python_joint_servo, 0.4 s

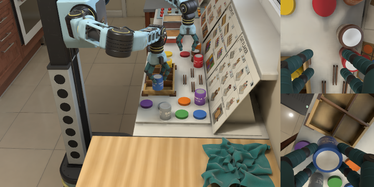R joints 94 50 -108 123 84 -76 44, 381 -157 880, 0 -1 -100, 87 49 -1, 31, tips 19 -23 130, 19 24 131, -19 25 131, -19 -24 131. L joints 87 38 -99 86 -91 79 48, 521 179 875, -1 -1 -100, 100 0 -1, 47, tips 19 32 131, 19 -31 131, -19 -32 131, -19 32 131. Torso joints 685. Base. Camera 480 -1524 1673, -11 84 -54, 99 10 -5
right.servo_j([1.646, 0.872, -1.891, 2.147, 1.464, -1.333, 0.772])
right.gripper.move(0.031)
right.move_thumb(0.019, -0.023, 0.130)
right.move_index(0.019, 0.024, 0.131)
right.move_middle(-0.019, 0.025, 0.131)
right.move_ring(-0.019, -0.024, 0.131)
left.servo_j([1.511, 0.672, -1.720, 1.509, -1.595, 1.381, 0.840])
left.gripper.move(0.047)
left.move_thumb(0.019, 0.032, 0.131)
left.move_index(0.019, -0.031, 0.131)
left.move_middle(-0.019, -0.032, 0.131)
left.move_ring(-0.019, 0.032, 0.131)
torso.move(0.685)
base.move(0.000, 0.000, 0.000)

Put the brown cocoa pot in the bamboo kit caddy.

right.servo_j([1.615, 0.478, -1.812, 1.902, 1.531, -1.347, 1.201])
right.gripper.move(0.016)
right.move_thumb(0.019, -0.008, 0.125)
right.move_index(0.019, 0.001, 0.122)
right.move_middle(-0.019, 0.000, 0.121)
right.move_ring(-0.019, 0.000, 0.122)
left.servo_j([1.493, 0.614, -1.713, 1.242, -1.576, 1.370, 0.632])
torso.move(0.682)
